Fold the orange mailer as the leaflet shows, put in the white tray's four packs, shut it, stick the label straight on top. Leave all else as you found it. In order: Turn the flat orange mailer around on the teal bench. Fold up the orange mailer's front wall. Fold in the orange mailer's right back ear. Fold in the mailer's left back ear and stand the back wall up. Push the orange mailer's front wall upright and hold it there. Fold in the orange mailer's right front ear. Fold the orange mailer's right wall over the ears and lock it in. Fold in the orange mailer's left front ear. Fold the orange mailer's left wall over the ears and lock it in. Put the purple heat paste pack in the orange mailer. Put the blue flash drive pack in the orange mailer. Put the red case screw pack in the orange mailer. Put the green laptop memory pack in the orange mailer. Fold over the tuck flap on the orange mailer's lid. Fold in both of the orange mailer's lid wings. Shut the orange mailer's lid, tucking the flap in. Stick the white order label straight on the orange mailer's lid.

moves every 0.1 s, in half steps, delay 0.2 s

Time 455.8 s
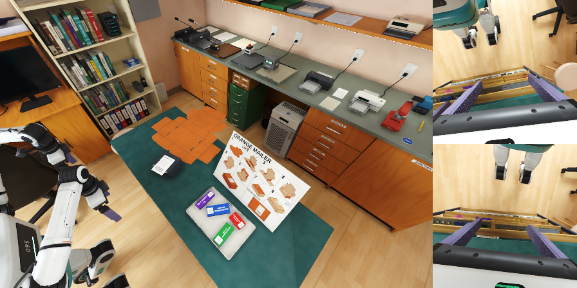C550 R382692325500600500436500577128e391638252 L327686367500600500436500577128e255637374

hold
R500494500 L500494500
R500480500e500482500 L500480500e500482500
R500464500e500464500 L500464500e500464500
R500454500e500456500 L500454500e500454500
R500452500e498456502 L500452500e502456498
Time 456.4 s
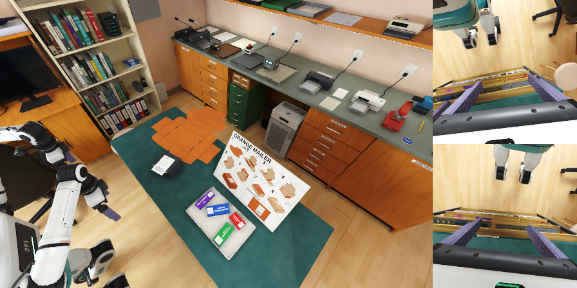C550 R382686325500600500436500577128e391635252 L327681367500600500436500577128e255633374

R500456500e498458500 L500454500e500458498
R500466500e502462498 L500466500e500462502
R500482500e504472498 L500484500e498474504
hold
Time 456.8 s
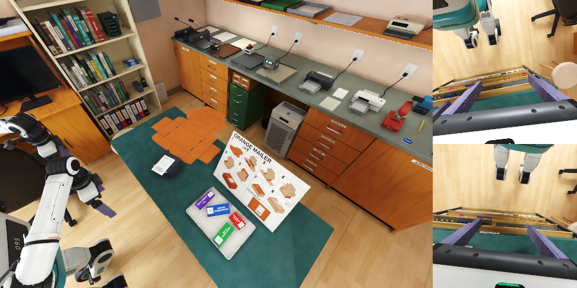C550 R382678325500600500436500577128e391625252 L327672367500600500436500577128e255624374

hold
hold
hold
hold
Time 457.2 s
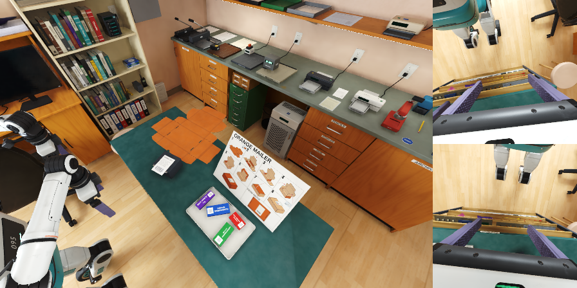C550 R382678325500600500436500577128e391624252 L327672367500600500436500577128e255622374

hold
R500500500 L504500502502500498500
L509500509506502496500
L515500513511502493500
L521498517515504491500
L529496522519504487500
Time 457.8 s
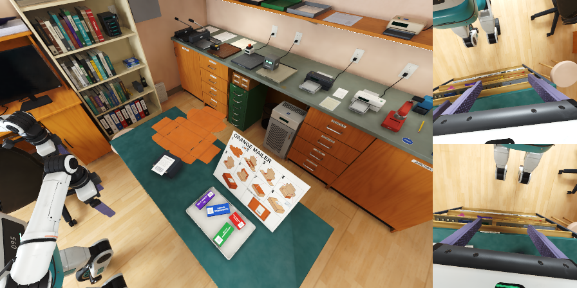C550 R382678325500600500436500577128e391624252 L329672369502600503437499577128e255622374

L534494526521506485500
L540490529525508482500
L548482531528510478500
L554474532532512476500
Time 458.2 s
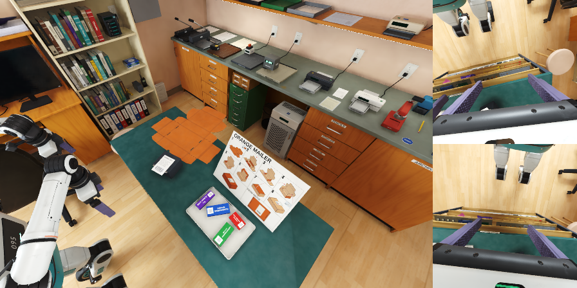C550 R382678325500600500436500577128e391624252 L335671374512598517439494579128e255622373

L560466530534514474500e500502502
L567456524538518470500e500502502
L571444519540522469500e498500500
L576428509542526467500
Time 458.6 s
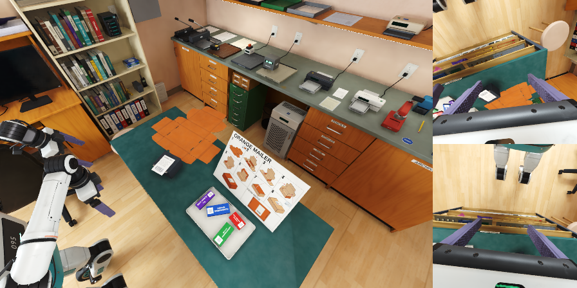C550 R382678325500600500436500577128e391624252 L348665380532587538445485582128e255621373

L582412497547532463500
L589396482549538459500
L592386466547544459500e494500498
L587386458545548463500e492498495
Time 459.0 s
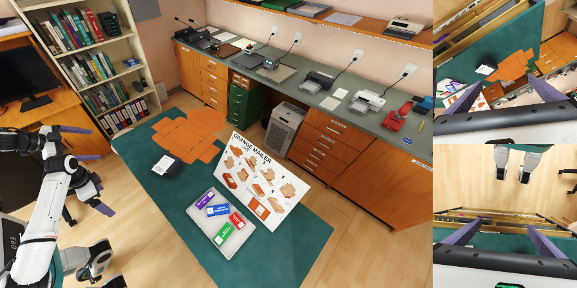C550 R382678325500600500436500577128e391624252 L365648381561559552458469585128e255621373

L575392457542548467500e490500497
L563398456542546471500e490500499
L551404455542544473500e490502501
L539406450546544473500e490502501
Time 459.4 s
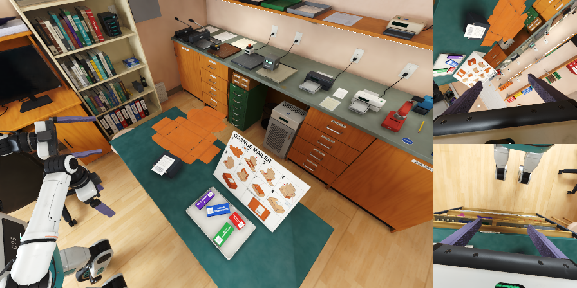C550 R382678325500600500436500577128e391624252 L384621371591520537479446582128e253620372

L526406446550544473500e490504503
L510406445552542471500e490506505
L495404448554540467500e489512507
L481408455556536468500e493516514
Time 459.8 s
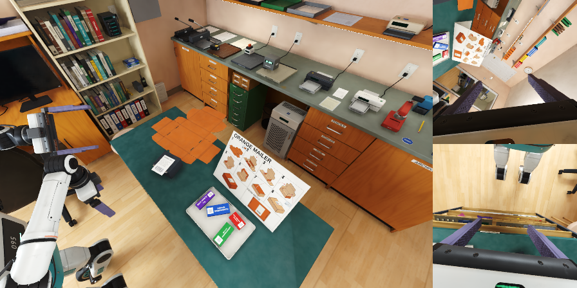C550 R382678325500600500436500577128e391624252 L390604360599496512489425565128e252620371

L472426466554530471500
L466448474552524477500
L468480476553522485500e495522518
L468514464554526496500e499522518
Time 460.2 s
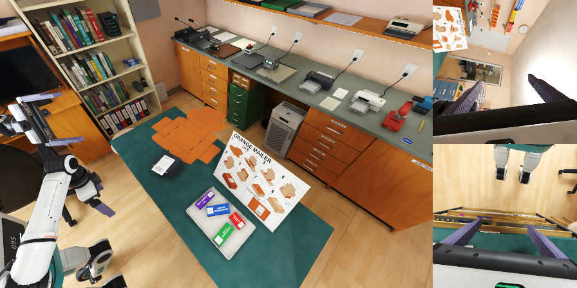C550 R382678325500600500436500577128e391624252 L386586351595477481484407533128e250623374

L471558450556530508500e503520516
L470594438559532518500e503514512
L466620438558532528500e505510510
L459634451554530534500e506506506
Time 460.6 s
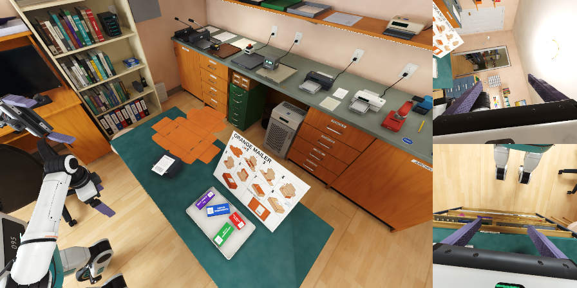C550 R382678325500600500436500577128e391624252 L379593342589490455487401495128e250627377

L452640471552526537500e506506504
L448638493552520539500e506504504
L445630516552516539500e508502505
L444620536550512539500e510502503
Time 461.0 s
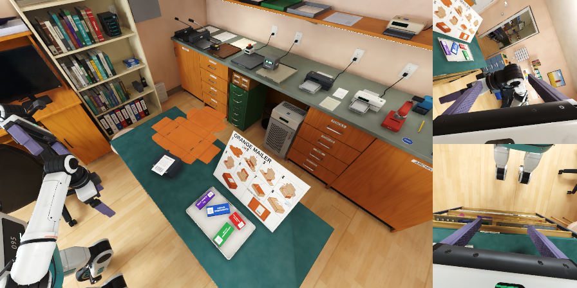C550 R382678325500600500436500577128e391624252 L370622333575533442506410457128e250629378

L446604555552506537500e510500501
L460578566554502530500e512494499
L475546569553500517500e514490495
L492518568550498509500e515486491
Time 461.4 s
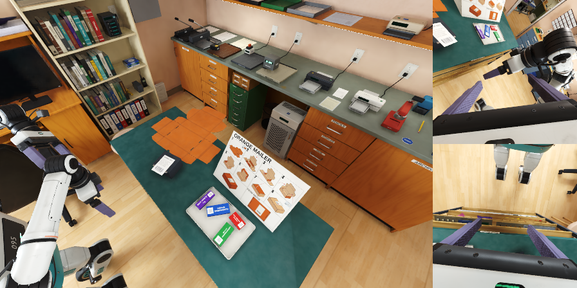C550 R382678325500600500436500577128e391624252 L357648345556574462525442423128e252629379

L506494563546498501500e517484489
L517476553542498495500e517482489
L521468545539498491500e515484489
L521464539535500490500e513486489
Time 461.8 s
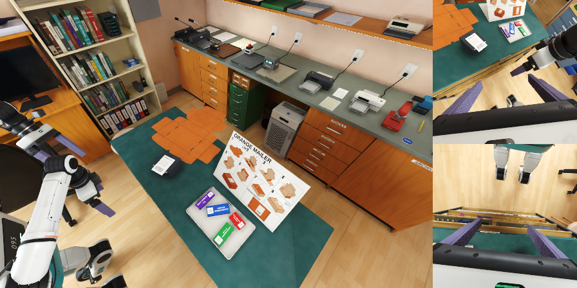C550 R382678325500600500436500577128e391624252 L357649357554583487527469409128e255626377

L518464531529500492500e511488489
L516466525525500492500e509488491
L513470521520498493500e507490492
L509476517516498495500e506494494
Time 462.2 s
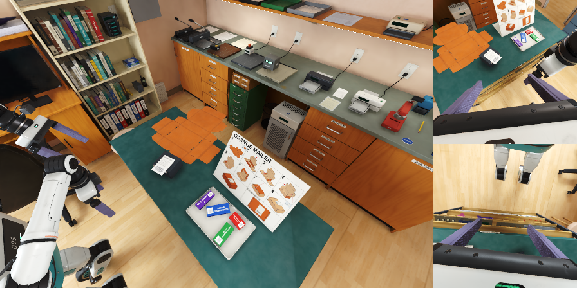C550 R382678325500600500436500577128e391624252 L361641365559580508526490404128e258623375

L507482511512500497500
L504488506506500496500
hold
hold
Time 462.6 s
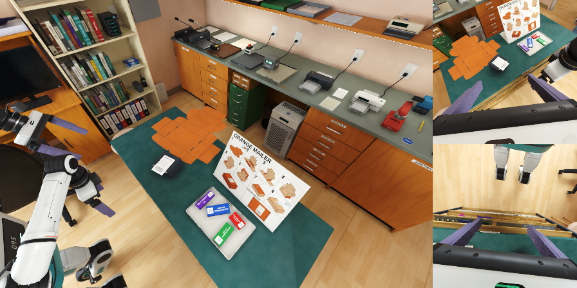C550 R382678325500600500436500577128e391624252 L363636368561577517527500404128e259622374

hold
hold
B501500498
B503500493
B505500487
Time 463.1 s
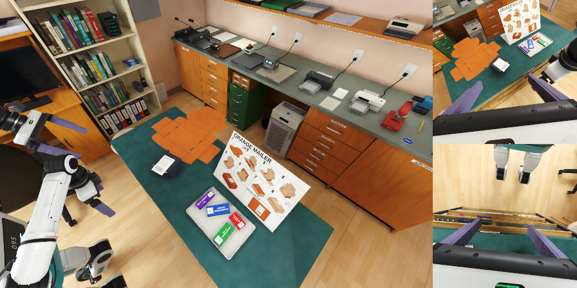C550 R382678325500600500436500577128e391624252 L363636368562577517527500404128e259622374

B507500480
B509500474
L502500498 B511500469
B513499464
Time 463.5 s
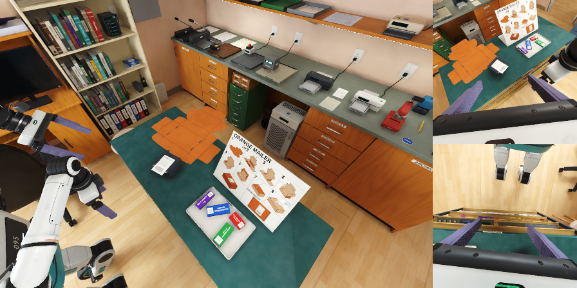C550 R387678322500600500440500580128e393624248 L370636366563577514522500403128e267622378

R502500498 B515499458
B517499452
L502500500 B518499447
B520499443
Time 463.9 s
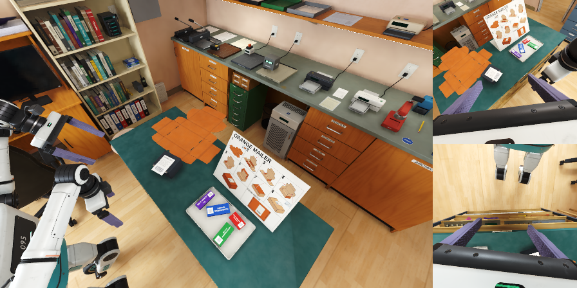C550 R400678312500600500452500587128e395624239 L389636358564577505509500400128e287622383

B522499439
B523499435
B524498431
L500500498 B526498427
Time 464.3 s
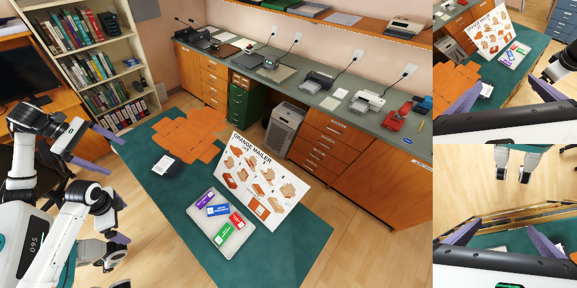C550 R413678299500600500466500594128e397624225 L410636346564577495493500400128e317622387

R500500498 B527498424
B528498422
B529498420
B529498418
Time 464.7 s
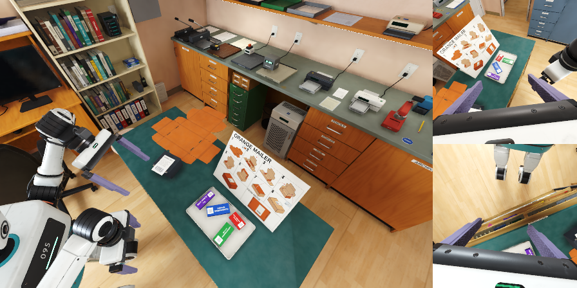C550 R428678277500600500488500599128e395624208 L435636324561577481471500404128e355622384

L500500498 B529498416
B530498415
B530498415
B530497415
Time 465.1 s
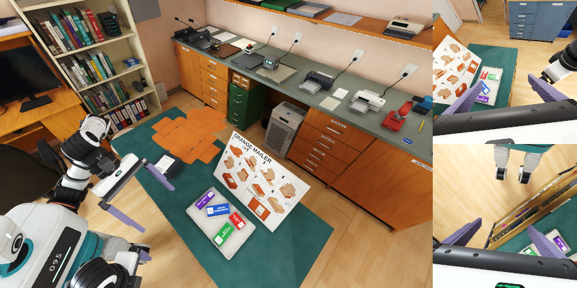C550 R438678250500600500513500599128e389624191 L456636293555577466448500415128e394622371

B530497415
B530498416
B529498417
B529498419
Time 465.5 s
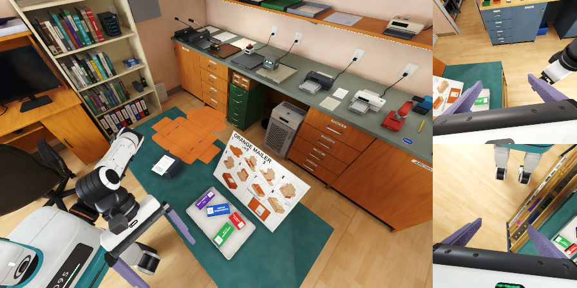C550 R440678215500600500541500591128e378624175 L471636251543577452425500433128e430622348

B528498421
B527498424
B526498426
B525498430
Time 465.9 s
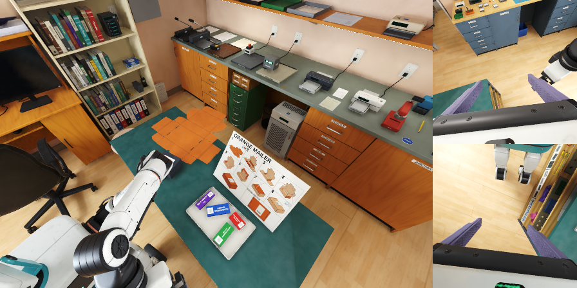C550 R436678191500600500559500580128e365624163 L473636220531577444413500451128e456622319

L500500500 B524499433
B522499437
B520499442
B519499447
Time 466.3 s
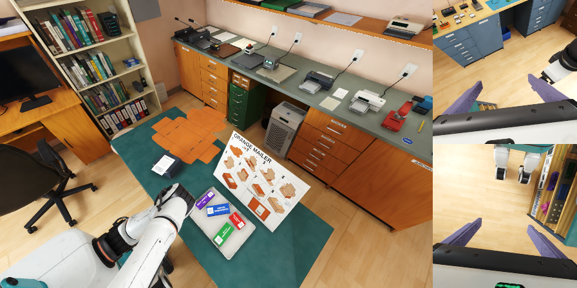C550 R425678166500600500577500564128e352624156 L468636185517577438404500472128e473622290

B518499451
L502500502 B516499456
B513500461
R500500502 B511500467
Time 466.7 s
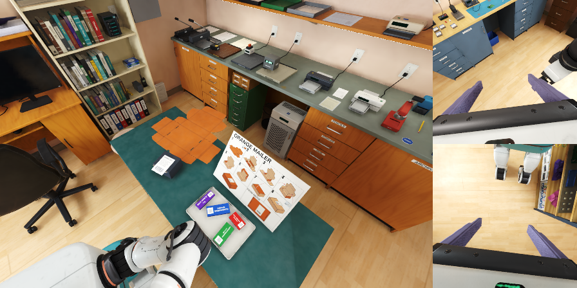C550 R415678151500600500585500552128e341624153 L461636164508577436401500487128e481622266

R502500502 B510500473
B508500479
B505500485
L502498502 B503500491
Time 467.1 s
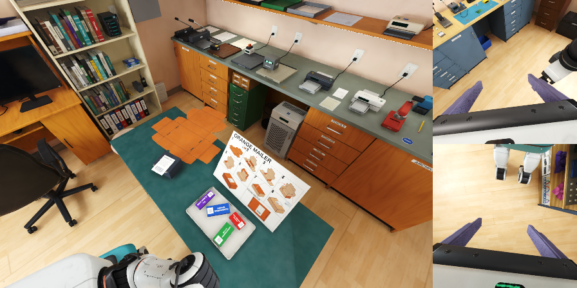C550 R409678144500600500589500545128e335624152 L456636153503577436400500495128e485622253

hold
R502500500 B502500501
B505500503
B509500505
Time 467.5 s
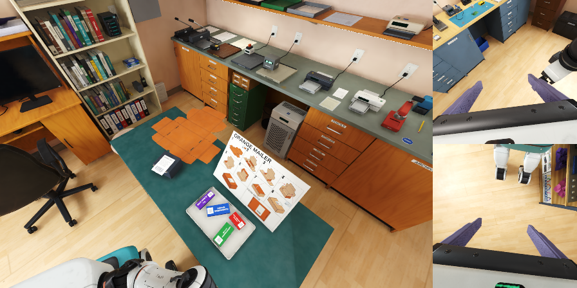C550 R408678142500600500590500543128e335624151 L454636150501577436400500497128e485622250

L500502498 B513500507
R500500500 B516500510
B519500512
B523500514
